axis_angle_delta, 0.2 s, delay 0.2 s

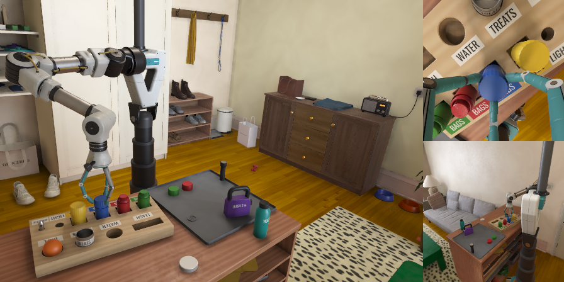R 366 -511 109, 0 0 -100, -100 -4 0, 46, tips 0 -29 199, 25 14 199, -26 15 199. Base. Camera 1262 -1061 738, -56 75 -35, 78 62 8

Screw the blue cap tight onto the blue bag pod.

position: -0.1 0.0 -0.4; rotation: 0.01 0.00 -1.00 37.2; gripper: 3.1; thumb: 0.0 1.6 -0.4; index: -2.2 -1.2 -0.7; middle: 2.2 -1.3 -0.7
base: 0.0 0.0 0.0
